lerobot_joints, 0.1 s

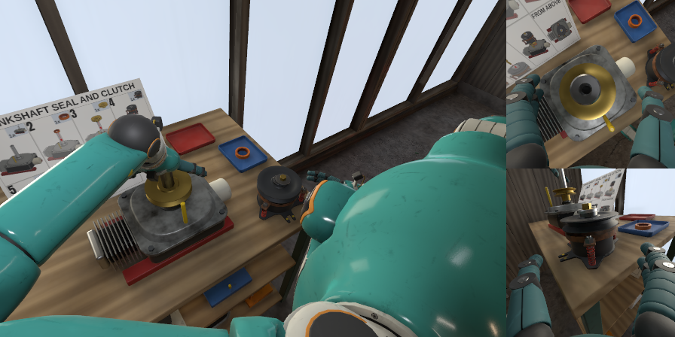R joints -8 74 -51 114 -132 -43 -98, 277 -247 40, 74 67 -7, 67 -74 -6, 126, tips 0 -80 142, 12 79 144, -12 78 144. L joints 87 66 -70 115 -100 59 -65, 498 101 221, 36 -37 -85, -73 -69 -1, 126, tips 0 80 142, 12 -79 144, -12 -79 144. Torso joints 479. Base. Camera 72 326 708, 44 -55 -71, -74 -67 7
{"right_j1.pos": -8.0, "right_j2.pos": 74.3, "right_j3.pos": -50.8, "right_j4.pos": 114.0, "right_j5.pos": -132.1, "right_j6.pos": -43.3, "right_j7.pos": -97.9, "right_grip.pos": 100, "right_thumb_x.pos": 0.0, "right_thumb_y.pos": -80.2, "right_thumb_z.pos": 142.5, "right_index_x.pos": 11.5, "right_index_y.pos": 78.6, "right_index_z.pos": 143.8, "right_middle_x.pos": -11.5, "right_middle_y.pos": 78.5, "right_middle_z.pos": 143.8, "left_j1.pos": 86.7, "left_j2.pos": 65.8, "left_j3.pos": -70.2, "left_j4.pos": 115.0, "left_j5.pos": -99.9, "left_j6.pos": 58.6, "left_j7.pos": -65.0, "left_grip.pos": 100, "left_thumb_x.pos": 0.0, "left_thumb_y.pos": 79.7, "left_thumb_z.pos": 142.4, "left_index_x.pos": 11.5, "left_index_y.pos": -79.1, "left_index_z.pos": 143.6, "left_middle_x.pos": -11.5, "left_middle_y.pos": -78.7, "left_middle_z.pos": 143.7, "t1.pos": 478.7, "forward.pos": 0.0, "left.pos": 0.0, "turn_left.pos": 0.0}

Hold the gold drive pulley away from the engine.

{"right_j1.pos": -8.0, "right_j2.pos": 74.3, "right_j3.pos": -50.8, "right_j4.pos": 114.0, "right_j5.pos": -132.1, "right_j6.pos": -43.3, "right_j7.pos": -97.9, "right_grip.pos": 100, "right_thumb_x.pos": 0.0, "right_thumb_y.pos": -80.8, "right_thumb_z.pos": 142.5, "right_index_x.pos": 11.5, "right_index_y.pos": 78.7, "right_index_z.pos": 143.7, "right_middle_x.pos": -11.5, "right_middle_y.pos": 78.6, "right_middle_z.pos": 143.5, "left_j1.pos": 86.6, "left_j2.pos": 65.7, "left_j3.pos": -70.2, "left_j4.pos": 114.5, "left_j5.pos": -99.8, "left_j6.pos": 58.5, "left_j7.pos": -65.3, "left_grip.pos": 100, "left_thumb_x.pos": 0.0, "left_thumb_y.pos": 80.6, "left_thumb_z.pos": 142.5, "left_index_x.pos": 11.5, "left_index_y.pos": -79.2, "left_index_z.pos": 143.3, "left_middle_x.pos": -11.5, "left_middle_y.pos": -78.8, "left_middle_z.pos": 143.3, "t1.pos": 478.7, "forward.pos": 0.0, "left.pos": 0.0, "turn_left.pos": 0.0}
